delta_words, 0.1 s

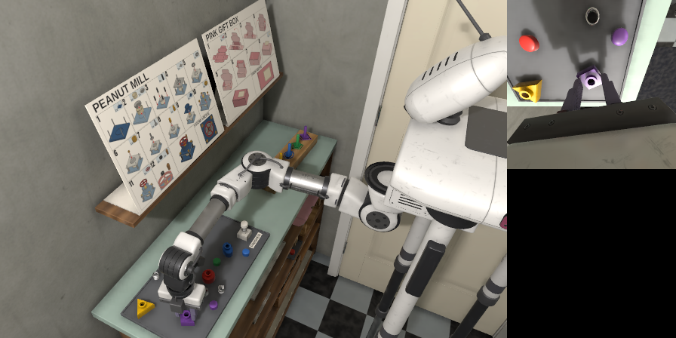R -173 970 553, 0 100 0, 97 0 -23, 35. Base. Camera 1015, 1 64 77, 100 -1 0

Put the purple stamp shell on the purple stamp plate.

R right 0 close 35 B500500500
